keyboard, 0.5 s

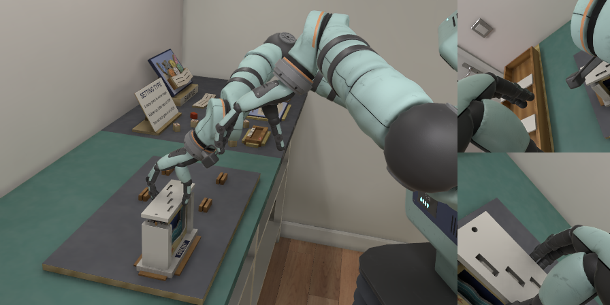R -90 472 862, -1 100 -1, -97 -1 25, 50, tips 13 8 105, 18 71 105, 4 71 105. L 54 295 727, 0 100 0, 99 0 15, 81, tips 13 10 103, 18 -88 105, 3 -90 105. Base. Camera 622, 2 39 92, 100 -6 0

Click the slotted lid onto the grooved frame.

R> d1 f11 w1 x16 thumb 0 7 -1 index 0 -6 0 middle 0 -2 0
